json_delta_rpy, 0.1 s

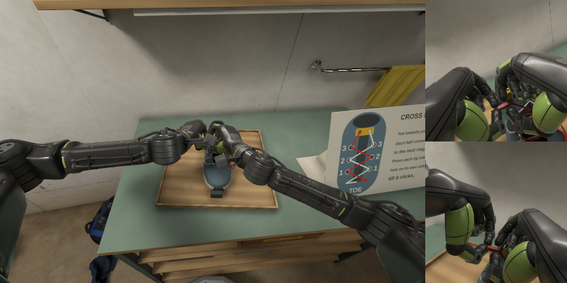R 539 18 141, 44 58 -69, 83 3 56, 2, tips 17 34 107, 18 60 108, 7 43 74, -10 41 66, -21 39 59. L 538 32 140, 31 -36 -88, -94 0 -33, 0, tips 18 -37 106, 19 -53 107, 7 -45 63, -10 -43 56, -22 -42 51. Base. Camera 104 2 575, 71 1 -71, 2 -100 0

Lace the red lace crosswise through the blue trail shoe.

{"right": {"grip": 0.00}}
